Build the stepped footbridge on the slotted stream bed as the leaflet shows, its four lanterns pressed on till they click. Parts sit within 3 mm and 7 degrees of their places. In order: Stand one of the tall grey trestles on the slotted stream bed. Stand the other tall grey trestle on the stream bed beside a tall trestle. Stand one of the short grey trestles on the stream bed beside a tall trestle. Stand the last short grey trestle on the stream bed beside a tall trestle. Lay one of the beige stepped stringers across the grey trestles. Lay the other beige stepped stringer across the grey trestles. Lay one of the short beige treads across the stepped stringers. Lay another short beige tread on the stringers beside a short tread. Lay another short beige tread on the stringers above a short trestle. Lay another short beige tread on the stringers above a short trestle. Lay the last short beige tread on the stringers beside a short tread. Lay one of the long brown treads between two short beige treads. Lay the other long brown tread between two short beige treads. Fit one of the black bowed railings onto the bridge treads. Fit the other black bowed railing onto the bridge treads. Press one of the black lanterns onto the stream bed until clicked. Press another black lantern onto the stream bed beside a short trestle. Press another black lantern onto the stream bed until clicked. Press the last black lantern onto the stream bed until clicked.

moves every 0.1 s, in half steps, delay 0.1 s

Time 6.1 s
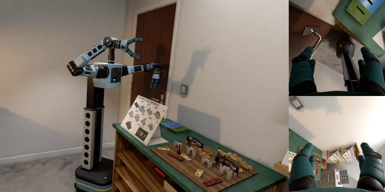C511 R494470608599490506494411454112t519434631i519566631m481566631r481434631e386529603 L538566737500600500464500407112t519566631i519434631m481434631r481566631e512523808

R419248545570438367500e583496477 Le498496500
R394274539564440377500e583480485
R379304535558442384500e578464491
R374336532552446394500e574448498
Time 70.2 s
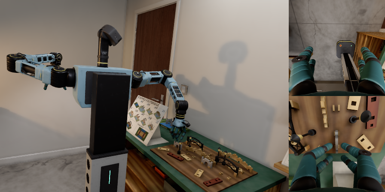C511 R572624556500600500416500445019t518482631i519518631m481518631r481482631e547530617 L348566601500600500586500551112t519566631i519434631m481434631r481566631e325523529

hold
R500500497
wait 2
R500514497
R500530497
R501540498
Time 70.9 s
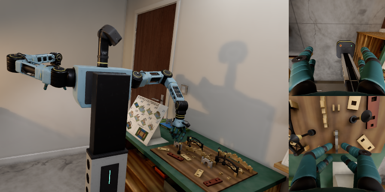C511 R572625556500600500416500445019t518482631i519518631m481518631r481482631e548531616 L348566601500600500586500551112t519566631i519434631m481434631r481566631e325523529

R501538498
R501530496
R500520497
R500512497
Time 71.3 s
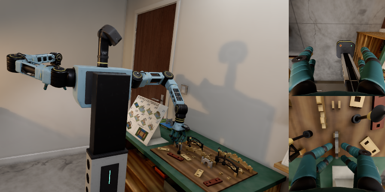C511 R572631556500600500416500445019t518482631i519518631m481518631r481482631e550533614 L348566601500600500586500551112t519566631i519434631m481434631r481566631e325523529

hold
hold
hold
Rt500505500i500495500m500495500r500505500
hold
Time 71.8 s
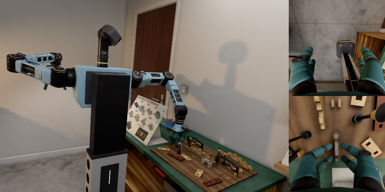C511 R572632556500600500416500445019t518482631i519518631m481518631r481482631e550533614 L348566601500600500586500551112t519566631i519434631m481434631r481566631e325523529

Rt500505500i500495500m500495500r500505500
Rt500505500i500494500m500495500r500505500
Rt500505500i500495500m500495500r500505500
Rt500505500i500495500m500495500r500505500
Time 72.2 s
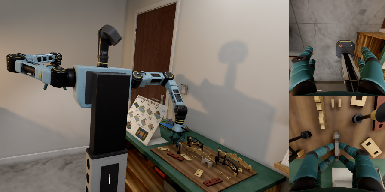C511 R572632556500600500416500445006t518489631i519511631m481512631r481488631e550533614 L348566601500600500586500551112t519566631i519434631m481434631r481566631e325523529

Rt500501500i500498500m500499500r500501500
Rt500506497i500489495m500490496r500509496
Rt500512494i500480490m500482491r500518491
Rt500516491i500475485m500476486r500523486
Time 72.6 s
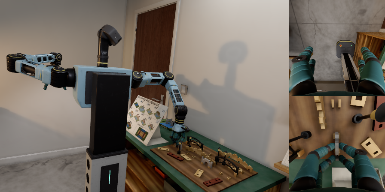C511 R572632556500600500416500445003t518491631i519510631m481510631r481490631e550533614 L348566601500600500586500551112t519566631i519434631m481434631r481566631e325523529

Rt500515492i500476486m500477487r500522487
Rr500522488
R500496497
R500480497
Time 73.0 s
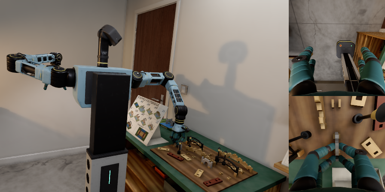C511 R572632556500600500416500445002t518491630i519509631m481509631r481491630e550533614 L348566601500600500586500551112t519566631i519434631m481434631r481566631e325523529

R500458500
R501430513500494500500
R503412534500488500500
R504414567502476501500
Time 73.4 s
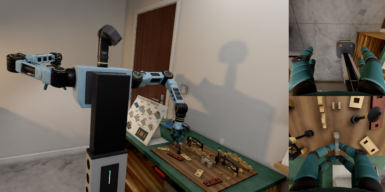C511 R572625557500600500417500444002t518491630i519509631m481509631r481491630e546529618 L349566600500600500586500551112t519566631i519434631m481434631r481566631e325523529

R508428599502464501500
R509454622500456503500
R508476633499452502500e418456557
R505492638499450502500e421464549
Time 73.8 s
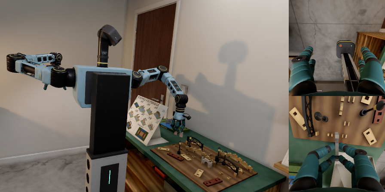C511 R573614573500600500429500429002t518491630i519509631m481509631r481491630e534520628 L348566601500600500586500551112t519566631i519434631m481434631r481566631e325523529

R500496638502450501500e424470541
R496498637502450501500
R493498637502452501500
R490498638500452500500
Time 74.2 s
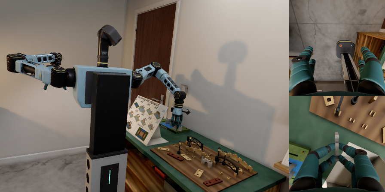C511 R574613596499600499452499413002t518491630i519509631m481509631r481491630e522515635 L348566601500600500586500551112t519566631i519434631m481434631r481566631e325523529

R487498638501450498500
R484498636503450500500
R481498636502450501500
R481498636502450501500
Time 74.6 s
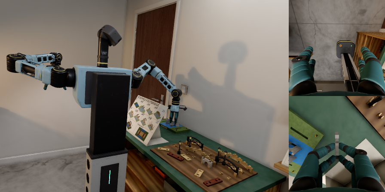C511 R572613618500600499478499403002t518491630i519509631m481509631r481491630e512513638 L348566601500600500586500551112t519566631i519434631m481434631r481566631e325523529

R480498635500450500500
R480498635501450498500
R478498637500452500500
R478498637502452501500
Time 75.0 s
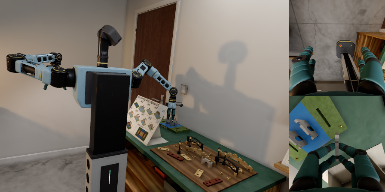C511 R569613641500600498506498400002t518491630i519509631m481509631r481491630e505515640 L348566601500600500586500551112t519566631i519434631m481434631r481566631e325523528

R478498637502452501500
R480500635503450500500
R478504634503450500500
R480516628503454500500
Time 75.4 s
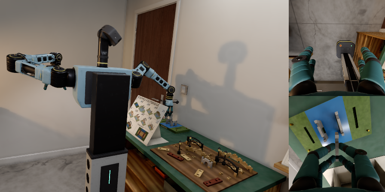C511 R565613663500600498533498406002t518491630i519509631m481509631r481491630e503520642 L348566601500600500586500551112t519566631i519434631m481434631r481566631e325523528

R482528615503458500500
R487544587503468500500
R492552556503480500500
R496550527503490500500
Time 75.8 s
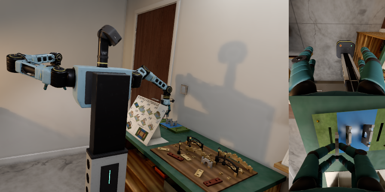C511 R562618682501600498553498415002t518491630i519509631m481509631r481491630e506530643 L348566601500600500586500551112t519566631i519434631m481434631r481566631e325523528

R500540507
R500528500
R500520497
hold
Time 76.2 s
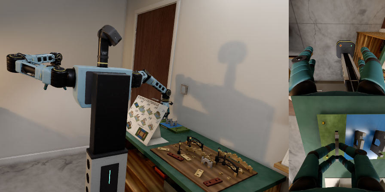C511 R562625684501600499555498417002t518491630i519509631m481509631r481491630e508535643 L348566601500600500586500551112t519566631i519434631m481434631r481566631e325523528

R500506497t500514494i500476486m500477487r500521489
hold
hold
hold
